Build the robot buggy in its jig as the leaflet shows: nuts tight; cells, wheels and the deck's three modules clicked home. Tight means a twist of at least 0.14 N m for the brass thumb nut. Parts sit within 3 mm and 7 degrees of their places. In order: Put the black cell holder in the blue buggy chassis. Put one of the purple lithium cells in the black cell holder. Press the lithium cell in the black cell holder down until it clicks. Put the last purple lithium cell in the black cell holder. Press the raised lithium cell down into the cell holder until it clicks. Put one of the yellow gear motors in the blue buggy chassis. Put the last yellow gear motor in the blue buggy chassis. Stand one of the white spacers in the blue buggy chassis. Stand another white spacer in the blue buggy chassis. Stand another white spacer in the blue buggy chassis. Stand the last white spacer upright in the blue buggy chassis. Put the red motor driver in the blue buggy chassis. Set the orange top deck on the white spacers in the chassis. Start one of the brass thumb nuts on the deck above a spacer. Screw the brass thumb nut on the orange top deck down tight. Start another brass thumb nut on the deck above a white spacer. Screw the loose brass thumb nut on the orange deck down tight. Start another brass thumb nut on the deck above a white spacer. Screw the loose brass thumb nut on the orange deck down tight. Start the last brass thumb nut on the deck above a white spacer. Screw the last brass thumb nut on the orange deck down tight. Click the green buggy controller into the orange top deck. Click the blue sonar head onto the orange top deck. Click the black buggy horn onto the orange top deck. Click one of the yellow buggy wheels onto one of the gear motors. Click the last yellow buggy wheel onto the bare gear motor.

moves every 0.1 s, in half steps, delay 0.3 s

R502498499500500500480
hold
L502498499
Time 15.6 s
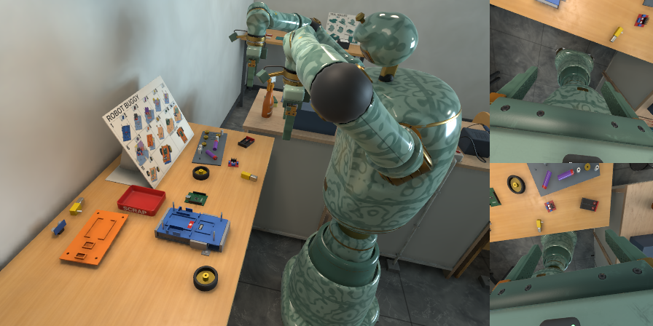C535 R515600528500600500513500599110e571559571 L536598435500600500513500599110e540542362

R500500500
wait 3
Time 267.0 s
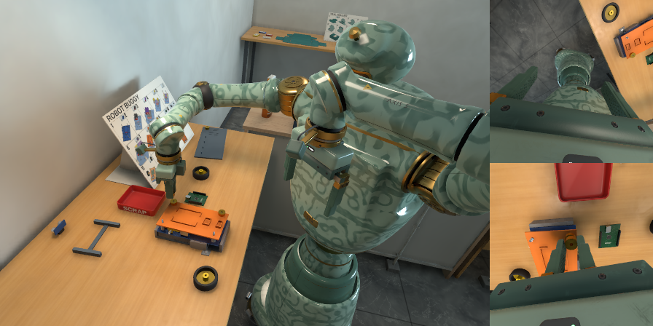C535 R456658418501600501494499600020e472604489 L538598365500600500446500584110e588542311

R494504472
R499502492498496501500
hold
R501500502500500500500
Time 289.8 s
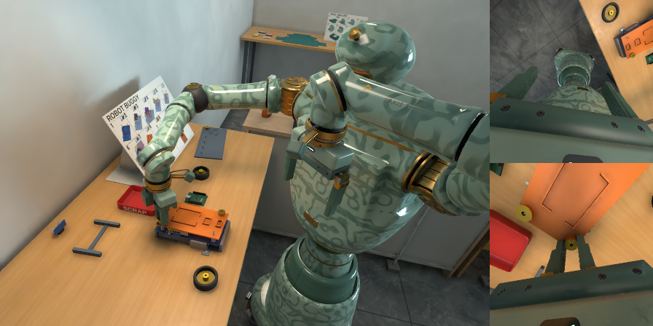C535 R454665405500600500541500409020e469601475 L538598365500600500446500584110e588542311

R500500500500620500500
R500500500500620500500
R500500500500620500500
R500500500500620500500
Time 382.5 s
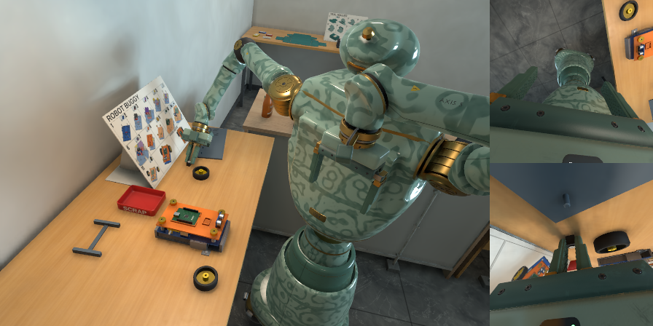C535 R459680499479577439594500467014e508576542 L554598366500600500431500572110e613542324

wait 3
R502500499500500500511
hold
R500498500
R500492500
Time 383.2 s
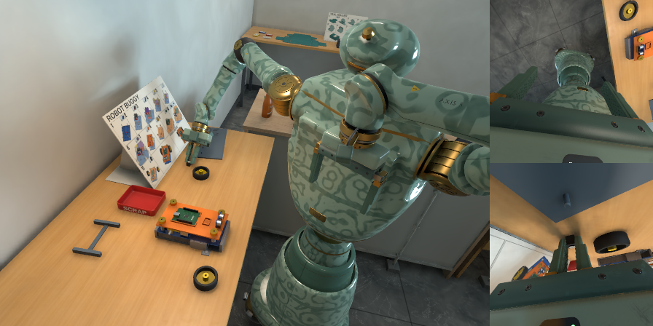C535 R459680498479577439594500467025e508576542 L554598366500600500431500572110e613542324

R500486500
R502476499
R500466500
R501468502
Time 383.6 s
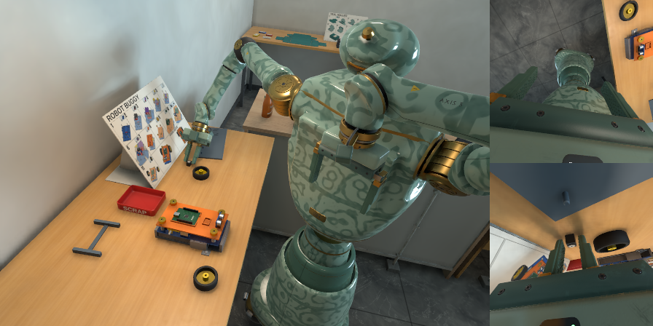C535 R459679498479577439594500467025e508575542 L554598366500600500431500572110e613542324

R501476502
R502488499
R499496498498500501503
hold
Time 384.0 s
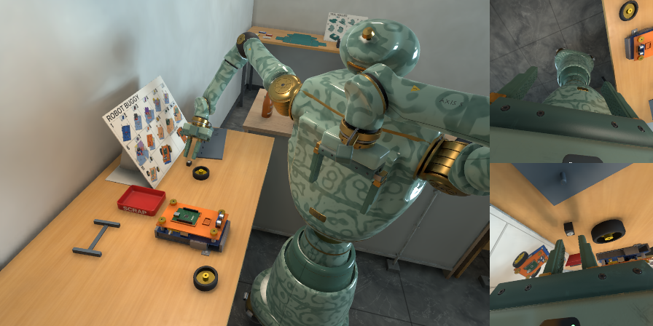C535 R459673499479577440594500467025e510570542 L554598366500600500431500572110e613542324

R500498500
hold
hold
hold
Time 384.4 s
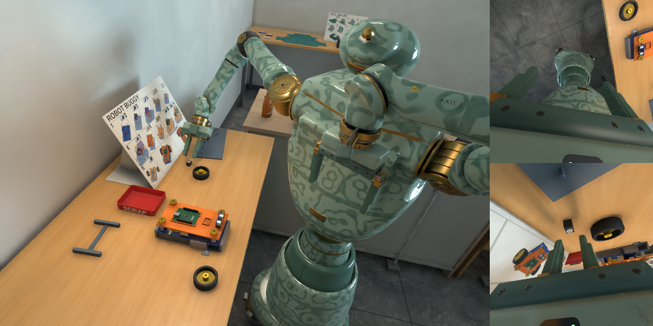C535 R459672498479576439594500467028e511570542 L554598366500600500431500572110e613542324

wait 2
Re503504503
Re518514512
R501500502e529526518
Re535532520
Re536534519
Re536536517
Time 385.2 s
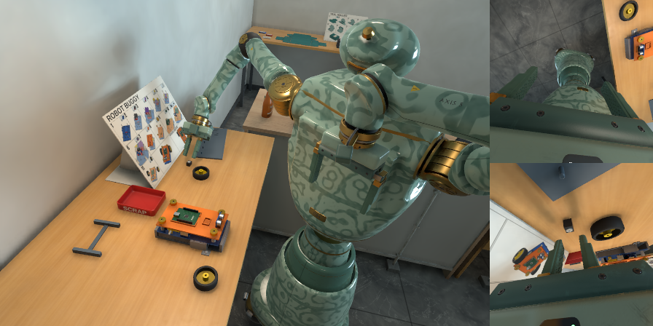C535 R459672498478576439594500467028e514573544 L554598366500600500431500572110e613542324

R502500499e538540517
Re541546515
Re538550512
Re539554509
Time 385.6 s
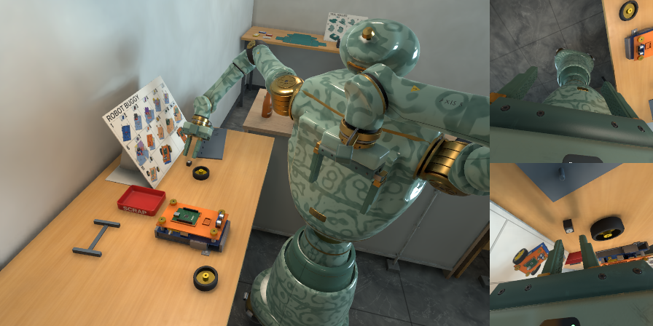C535 R459672498478576439594500467028e522580548 L554598366500600500431500572110e613542324

Re540556507
R503502501
hold
R500500500
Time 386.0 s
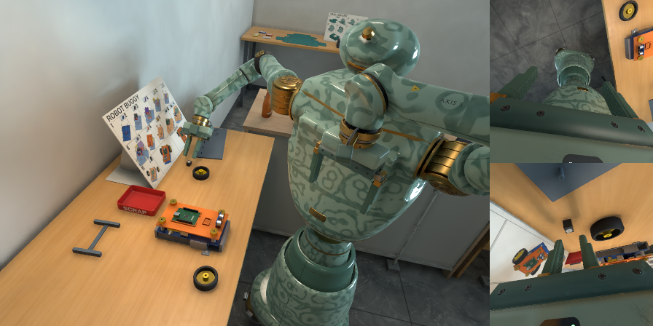C535 R459672498478576439594500467028e530592550 L554598366500600500431500572110e613542324

hold
hold
R501498502509500496500
R501496502523500492500e470458496
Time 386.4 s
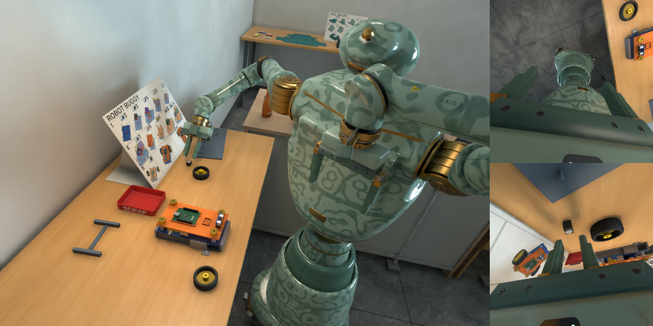C535 R459673498479576439594500467028e531593550 L554598366500600500431500572110e613542324

R500498500541500485500
R499500498559500479500e406414468
R498506496566498476500
R497510499565500479500
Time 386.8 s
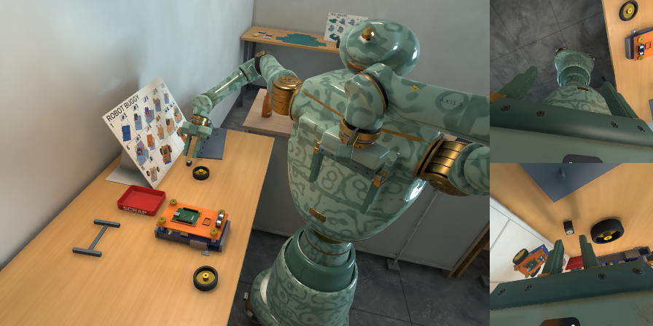C535 R459672499483586452594500467028e524584549 L554598366500600500431500572110e613542324

R498508501552502484500
R498502501533502490500
R500498500515500496500
R501500502506500498500
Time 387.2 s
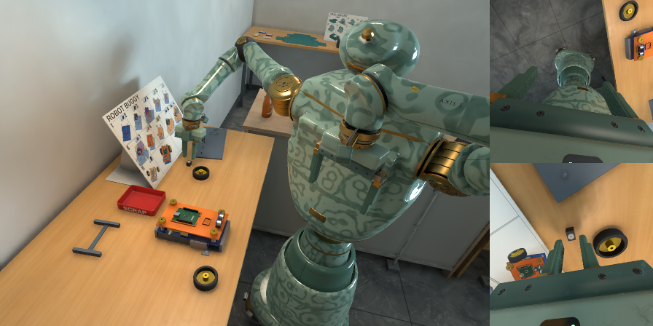C535 R459674498498600493594500467028e505575540 L554598366500600500431500572110e613542324

hold
hold
R502512499
R501524497500502500500
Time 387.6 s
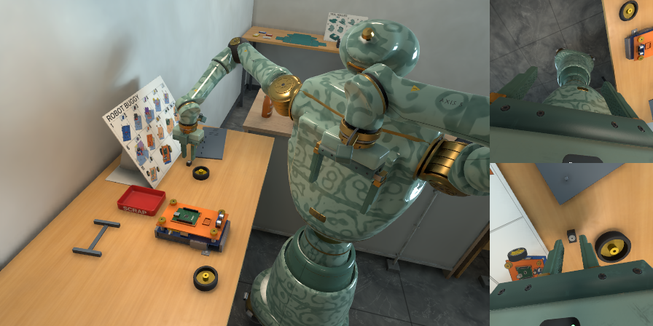C535 R459674499500600500594500467028e502576539 L554598366500600500431500572110e613542324

R501528497
R502522499
R502512499
hold
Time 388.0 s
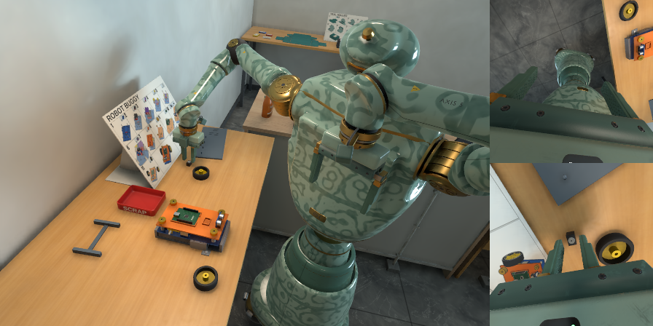C535 R459679498501600500594499466028e500577538 L554598366500600500431500572110e613542324

hold
R501500502500500500472
hold
hold
R500498500
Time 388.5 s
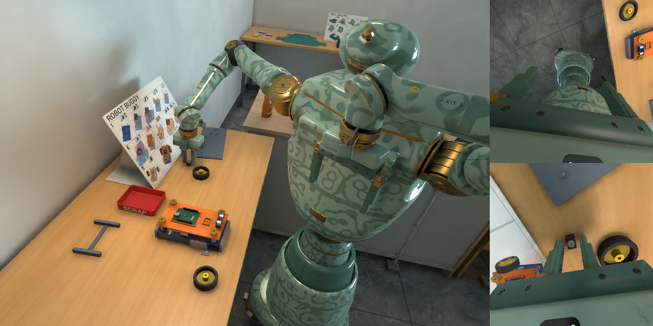C535 R459680498500600500594500466016e499578537 L554598366500600500431500572110e613542324

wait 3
R500494500
R502484499e509500505
R504466489e515494509
R509450475e514490507
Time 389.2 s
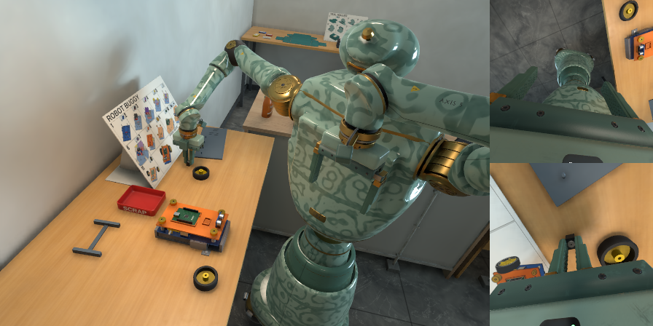C535 R459680498500600500594500466014e499578537 L554598366500600500431500572110e613542324

R516442445500498500500e502492499
R525442415500496500500e489504494
R532450393500496500500
R534458387500496500500
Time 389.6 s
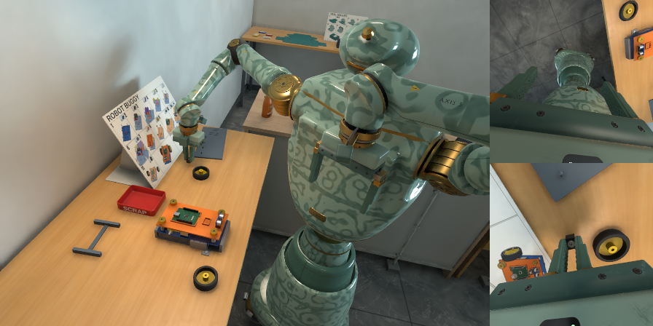C535 R460672495500600500594500466014e501576539 L554598366500600500431500572110e613542324

R537466382500496500500
R536472380500496500500
R535478378497496499500
R537482378497494499500
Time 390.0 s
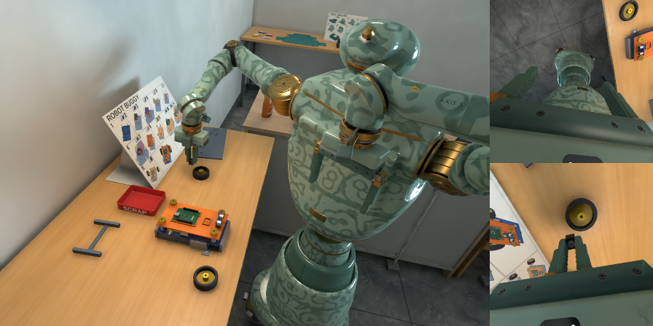C535 R467662473500600501595500469014e493582533 L554598366500600500431500572110e613542324

R537488378
R536492376500496500500e430564382
R536496376500496500500
R536502380500494500500
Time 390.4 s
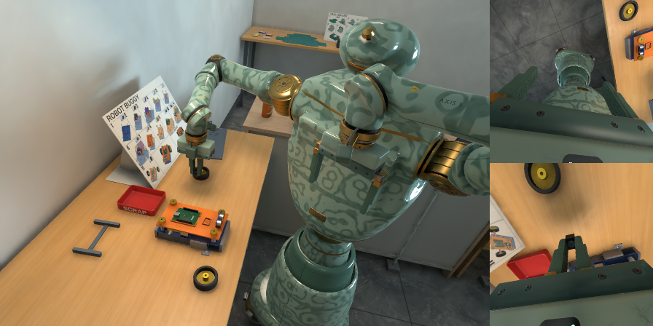C535 R474657447500600500596500472014e477596517 L554598366500600500431500572110e613542324

R536512387
R533518394498496501500
R525522422
R515522454498498501500
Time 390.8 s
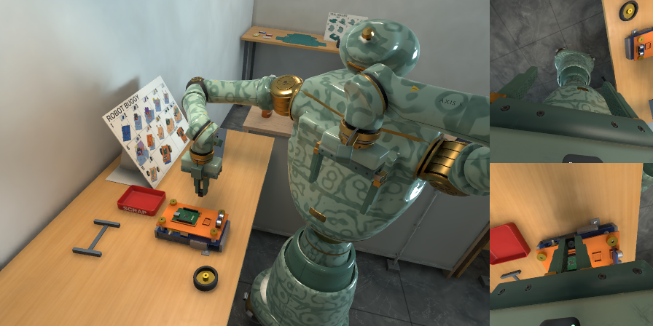C535 R481657422500600501597500475014e467606490 L554598366500600500431500572110e613542324

R506514482
hold
hold
hold
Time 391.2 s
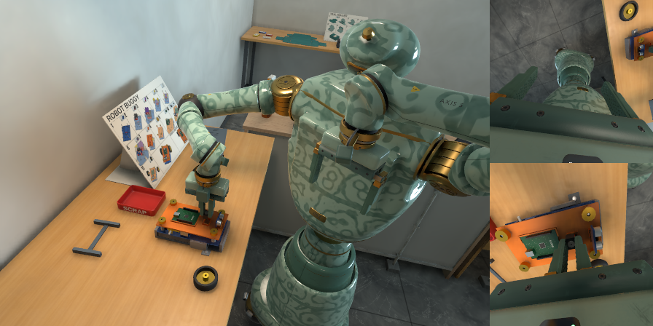C535 R486662408500600501597500477014e466610477 L554598366500600500431500572110e613542324

R502502499
R501506497
R501506497
R502504499
R501504502
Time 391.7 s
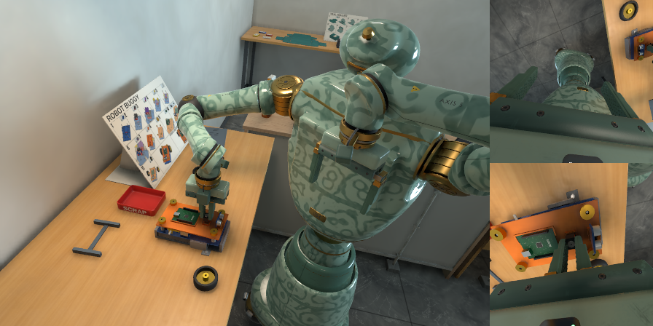C535 R486662407500600500597500477014e466610477 L554598366500600500431500572110e613542324

R502504504
hold
R501502502
R501502502
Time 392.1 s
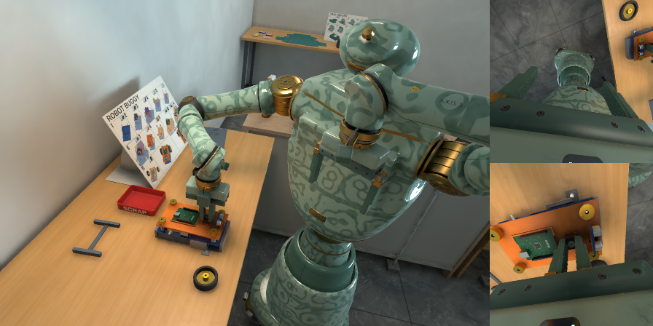C535 R486663407500600500597500477014e466611477 L554598366500600500431500572110e613542324

R500502500
R500504500
R500506500
R500510500
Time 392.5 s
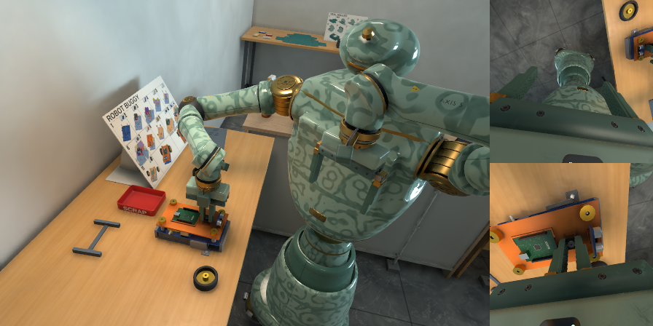C535 R486664407500600500597500477014e466611477 L554598366500600500431500572110e613542324

R500514500
R500518500
R501520502
R501524502
R501528502
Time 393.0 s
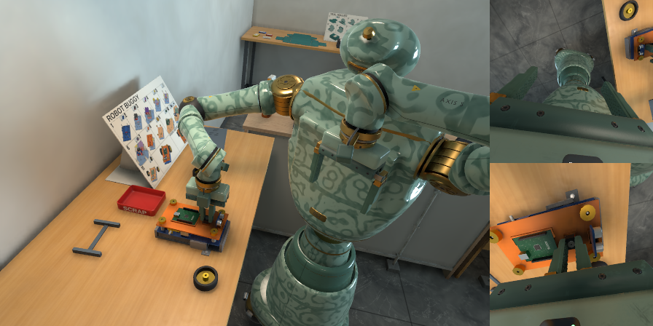C535 R486664407500600500597500477014e466611477 L554598366500600500431500572110e613542324

R500530500
R497500499
R500500500
hold
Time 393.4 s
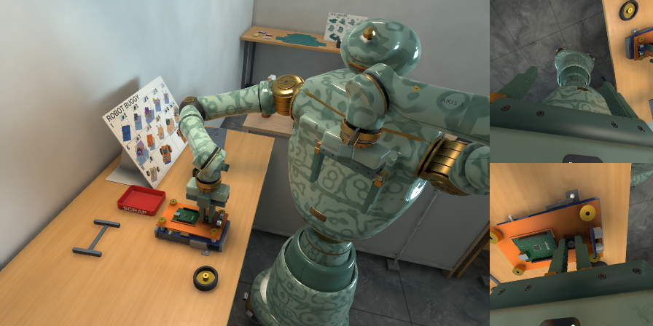C535 R486664407499600500597501476014e466611477 L554598366500600500431500572110e613542324

hold
hold
hold
R500502500500500500510
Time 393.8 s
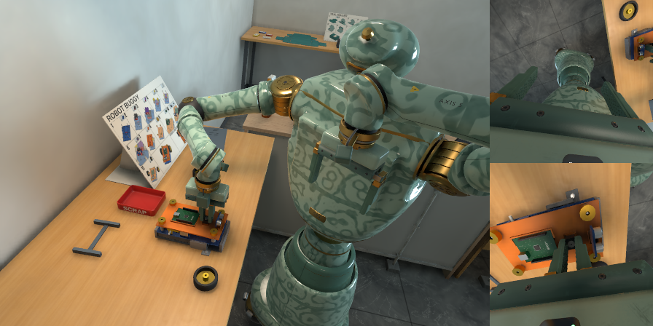C535 R486664407500600500597500477014e466611477 L554598366500600500431500572110e613542324

R501502502498500501509
hold
R500498500500500500500
hold
R502492499
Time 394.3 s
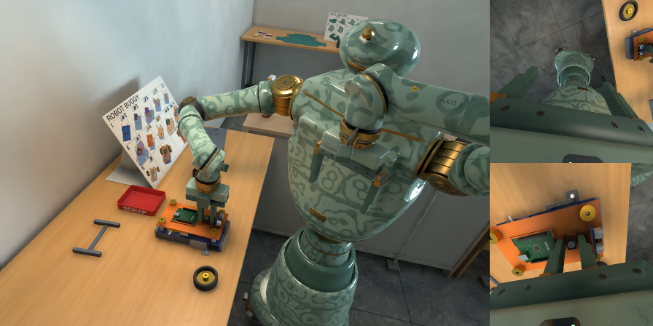C535 R486665408500600500597500477023e466611478 L554598366500600500431500572110e613542324

R502484499
R502466495498502501500
R506450484496506502500
R514456451482530508500
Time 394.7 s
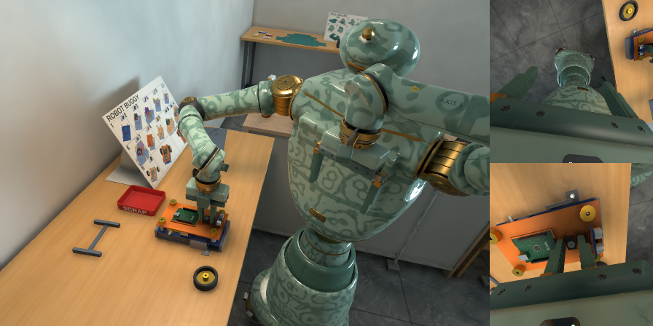C535 R486664407500600500597500477023e466611477 L554598366500600500431500572110e613542324

R523476416467558514500
R525498396457572523500e509518429
R524510394457576527540e507492405
R522520404463572531540e506444382
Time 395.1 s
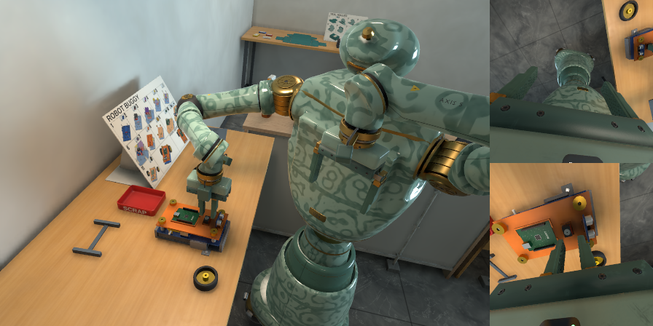C535 R488656400495600492593501463023e466611471 L554598366500600500431500572110e613542324

R519530422472564532540e515404363
R511540434477562534519e542394345
R506554447482566538500e578426336
R502560460484564539500e596472352
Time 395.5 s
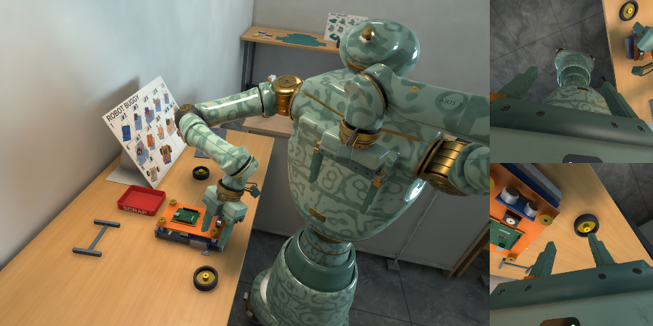C535 R493659380467591475561501421063e468601447 L554598366500600500431500572110e613542324

R500548480487550532500e582504397
R500532496493532520500e554512442
R501516502e527506476
hold
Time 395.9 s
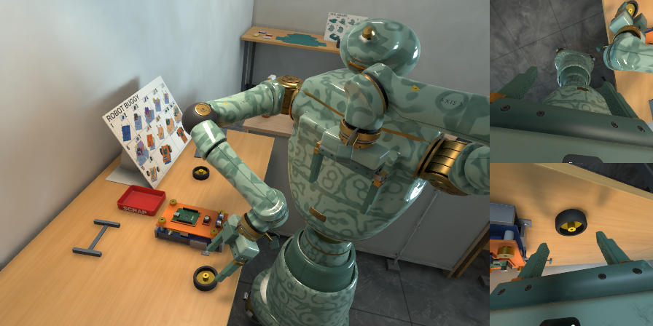C535 R493671369433573489517501402082e484593418 L554598366500600500431500572110e613542324

R503500501500500500500
R501500502
L500500500
hold
